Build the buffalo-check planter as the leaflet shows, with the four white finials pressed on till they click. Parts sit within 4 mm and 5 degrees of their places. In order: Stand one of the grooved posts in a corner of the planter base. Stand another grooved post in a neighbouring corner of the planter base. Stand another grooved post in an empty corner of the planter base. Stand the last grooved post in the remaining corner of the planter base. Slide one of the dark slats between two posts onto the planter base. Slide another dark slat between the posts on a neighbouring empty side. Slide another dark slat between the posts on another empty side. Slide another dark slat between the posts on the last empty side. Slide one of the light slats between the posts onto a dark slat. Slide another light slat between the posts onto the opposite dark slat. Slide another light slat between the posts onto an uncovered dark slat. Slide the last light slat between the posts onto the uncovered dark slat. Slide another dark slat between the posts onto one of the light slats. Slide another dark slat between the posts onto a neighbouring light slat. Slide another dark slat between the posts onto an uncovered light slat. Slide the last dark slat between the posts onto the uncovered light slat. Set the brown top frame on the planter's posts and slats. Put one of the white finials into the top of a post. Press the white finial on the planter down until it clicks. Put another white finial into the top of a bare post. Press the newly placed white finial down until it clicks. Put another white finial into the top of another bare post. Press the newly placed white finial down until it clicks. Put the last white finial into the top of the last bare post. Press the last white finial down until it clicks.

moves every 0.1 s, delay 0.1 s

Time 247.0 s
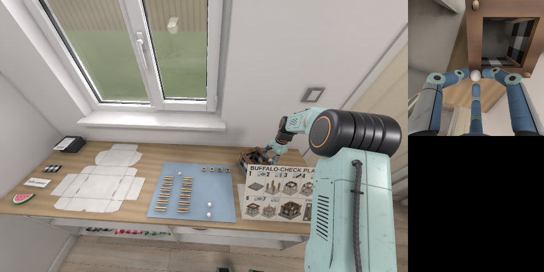C543 R595660371500600500514500599029t500477646i519511646m481512646e573548302

R500505500
R500503500
hold
hold
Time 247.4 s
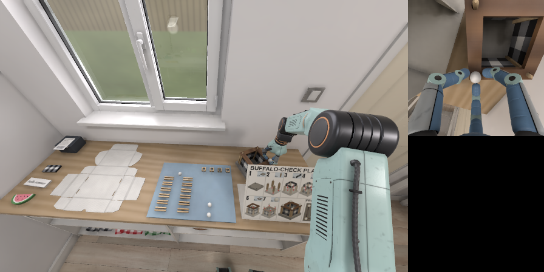C543 R595662371500600500514500599029t500478646i520511647m481511647e573549303

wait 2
Rt500505500i495497500m505497500
hold
Rt500505500i495497500m505497500
Rt500505500i495497499m505497499
Rt500499500i497498500m501499499
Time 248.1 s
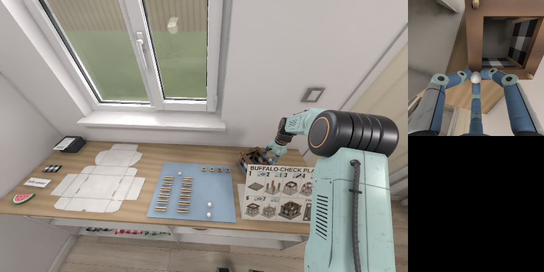C543 R595662371500600500514500599019t500482647i515509647m485509647e573549303

Rt500503498i495497497m505497497
Rt500506496i491495495m509494495
Rt500509497i491495495m511494495
R500499500t500506497i493496496m508495496
R500498500t500506498
R500497500
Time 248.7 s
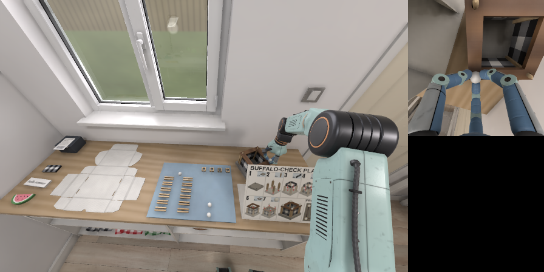C543 R595662371500600500514500599017t500483646i514508646m486508647e573549303

hold
R500498500
hold
hold
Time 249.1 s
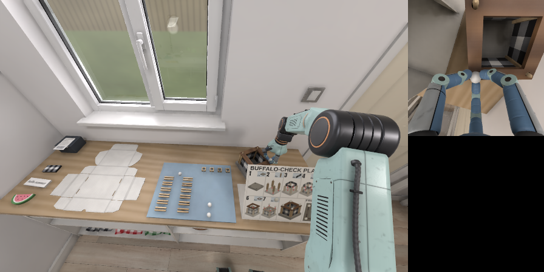C543 R595661371500600500514500599017t500483646i514508646m486508647e573549303

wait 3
R500501500
R500502500
R500502500
R500502500
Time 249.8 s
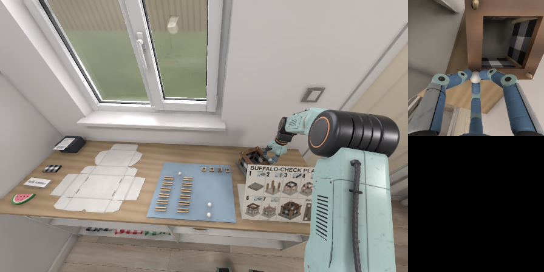C543 R595661371500600500514500599017t500483646i514508646m486508647e573549303

hold
Ri494495497
hold
hold
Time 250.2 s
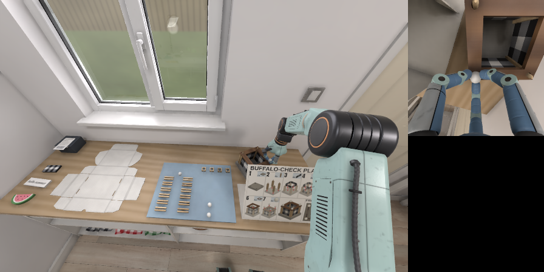C543 R595662371500600500514500599017t500483646i514508646m486508646e573549303

Rt500503498i497498498m504498498
Rt500501500i499500500m500500501
Rt500498500i502501500m498501500
Rt500496500i504502500m496502500
Rt500494500i506503500m494503499
Ri505503500
hold
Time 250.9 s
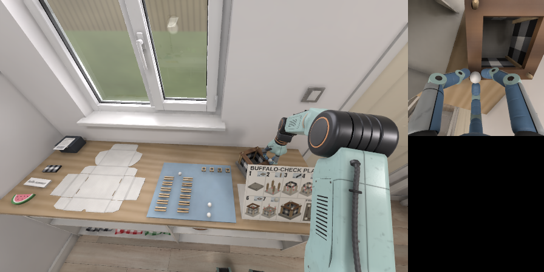C543 R595662371500600500514500599029t500476647i519511646m481511646e573549303

hold
hold
hold
R500490500
R500481500
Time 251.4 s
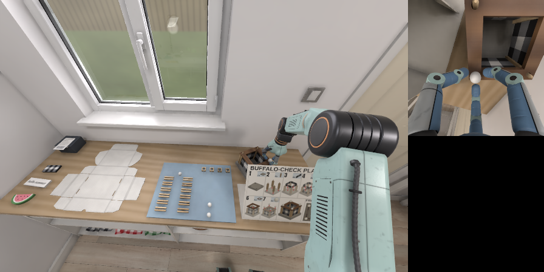C543 R595660371500600500514500599032t500476647i521512646m479512646e573548302

R497478501
R492482504
R479488510500497500500
R465494514500494500500
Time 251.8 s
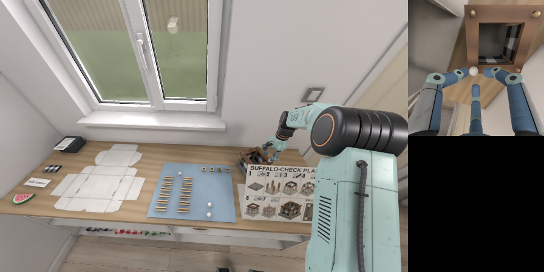C543 R591653373500600500513500599032t500476647i521512646m479512646e570545301

R454499516500491500500
R450503515500490500500
R449506511500489500500
R449508507500489500500
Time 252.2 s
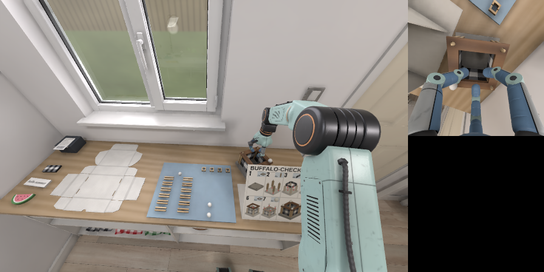C543 R570653379500600500498500600032t500476647i521512646m479512646e561547304

R449509503500489501500
R449511499500489501500
R449513493500489500500
R450514488500489500500
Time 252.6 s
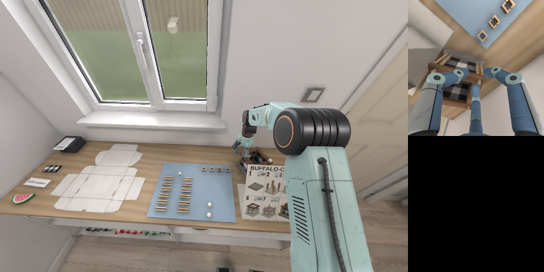C543 R548658379500600500482500598032t500476647i521512646m479512646e551548305

R452514483500489500500
R456515478500489501500
R459515473500489501500
R462516469500489500500
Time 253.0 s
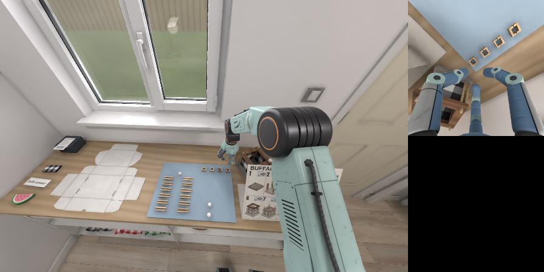C543 R529665369500600500466500594032t500476647i521512646m479512646e541546303

R466516465500489500500
R469517461500489501500
R474516458500489501500
R477516455499489500500
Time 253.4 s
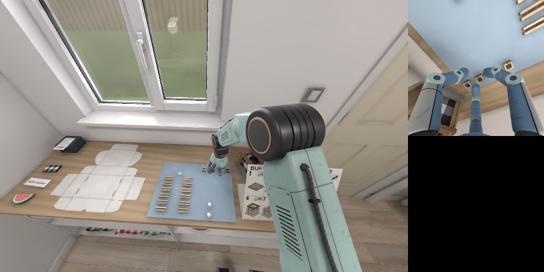C543 R515672353500600501450499587032t500476647i521512646m479512646e534542299

R481515454499489500500
R484515453500489500500
R488515452500489500500
R490514453499491500500
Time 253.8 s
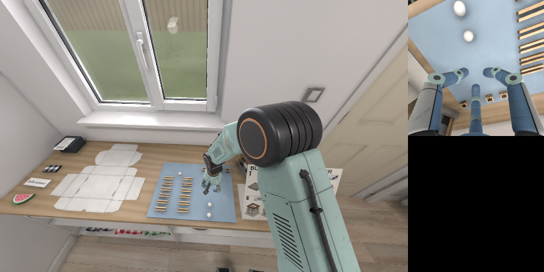C543 R508678332500600501437499577032t500476647i521512646m479512646e528539294

R494512463499495500500
R497509475
R499505487
R500502496
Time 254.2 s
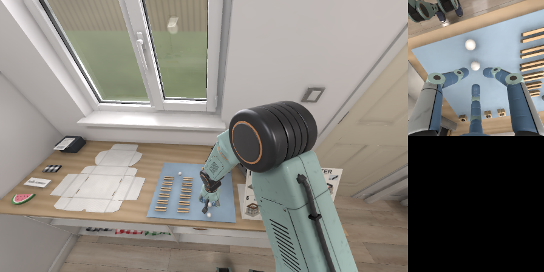C543 R507682320500600500433500574032t500476647i521512646m479512646e525539293

hold
hold
R500500500
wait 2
R500505500
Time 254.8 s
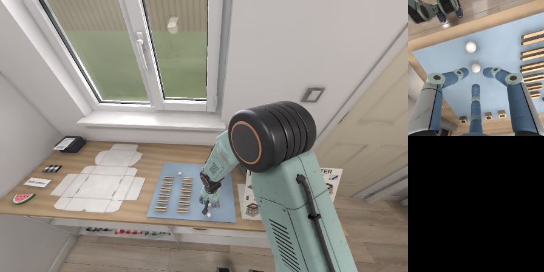C543 R507682320500600500433500575032t500476647i521512646m479512646e525539293

R500511499
R500516499
R499517499
R499516499
